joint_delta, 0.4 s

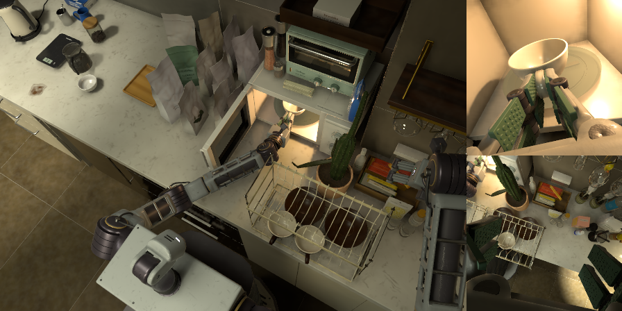R joints 156 61 -115 83 -66 107 -161, 510 -434 611, 34 9 -94, 7 -100 -7, 112. L joints 40 6 -41 68 -30 -47 -117, 842 70 92, 95 9 -30, 10 -99 1, 13. Torso joints 379. Camera 28 -330 1460, 35 33 -87, 51 -85 -12

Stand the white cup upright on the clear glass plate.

R501501500501500501501500 L593420503293434540588488
